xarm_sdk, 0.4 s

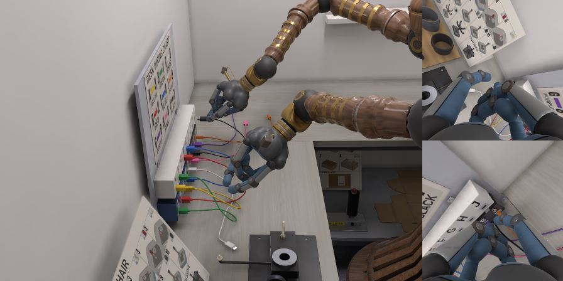R 837 -177 144, 74 7 -66, -66 -5 -75, 0, tips 0 27 137, 13 5 178, 0 -26 94, -12 5 178. L 672 412 244, 68 38 -63, 55 31 77, 0, tips 0 -27 137, 17 0 179, 0 26 93, -17 0 179. Base. Camera 508 1443 962, 17 -85 -49, -98 -17 -6
right.set_servo_cartesian([837.1, -177.3, 143.8, -131.7, 0.5, -85.4])
right.set_gripper_position(0)
right.move_thumb(0.0, 26.5, 136.5)
right.move_index(12.6, 4.6, 177.6)
right.move_middle(0.0, -25.7, 93.8)
right.move_ring(-12.3, 4.7, 177.9)
left.set_servo_cartesian([672.2, 411.7, 244.2, 129.2, 0.1, 119.4])
left.set_gripper_position(0)
left.move_thumb(0.0, -26.7, 136.5)
left.move_index(17.2, -0.3, 178.9)
left.move_middle(0.0, 25.8, 93.5)
left.move_ring(-17.3, -0.2, 178.9)
base.move(0.0, 0.0, 0.0)

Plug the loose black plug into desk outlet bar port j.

right.set_servo_cartesian([854.2, -174.6, 150.2, -133.8, 1.4, -84.7])
right.move_thumb(0.0, 34.6, 120.7)
right.move_index(-7.4, 3.9, 164.6)
right.move_middle(0.0, -25.0, 110.1)
right.move_ring(7.8, 4.0, 164.8)
left.set_servo_cartesian([672.3, 411.7, 244.1, 129.2, 0.1, 119.4])
left.move_thumb(0.0, -33.9, 121.7)
left.move_index(17.8, -0.7, 178.4)
left.move_middle(0.0, 24.5, 108.6)
left.move_ring(-17.2, -0.2, 178.9)
base.move(0.2, 0.0, 0.0)
